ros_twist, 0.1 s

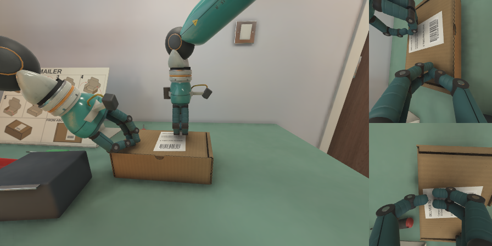R 553 -217 75, 3 -2 -100, -89 46 -3, 7, tips 0 -13 127, 12 11 129, -12 10 129. L 543 -73 84, 22 -66 -71, -67 43 -61, 0, tips 0 4 144, 12 -2 146, -12 -2 146. Base. Head -27 18. Camera 187 -42 238, 85 -43 -31, -45 -89 0

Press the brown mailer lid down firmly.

right_twist: {linear: {x: -0.011, y: 0.000, z: -0.033}, angular: {x: 0.03, y: -0.01, z: 0.00}}
right_gripper: {position: 0.012}
right_thumb: {thumb_x: 0.000, thumb_y: 0.000, thumb_z: 0.000}
right_index: {index_x: 0.000, index_y: 0.000, index_z: 0.000}
right_middle: {middle_x: 0.000, middle_y: 0.000, middle_z: 0.000}
left_twist: {linear: {x: 0.000, y: 0.000, z: 0.000}, angular: {x: 0.00, y: 0.00, z: 0.00}}
left_gripper: {position: 0.000}
left_thumb: {thumb_x: 0.000, thumb_y: 0.005, thumb_z: 0.010}
left_index: {index_x: 0.000, index_y: 0.000, index_z: 0.000}
left_middle: {middle_x: 0.000, middle_y: 0.013, middle_z: 0.004}
cmd_vel: {linear: {x: 0.000, y: 0.000}, angular: {z: 0.00}}
head: {pan: 0.00, tilt: 0.00}
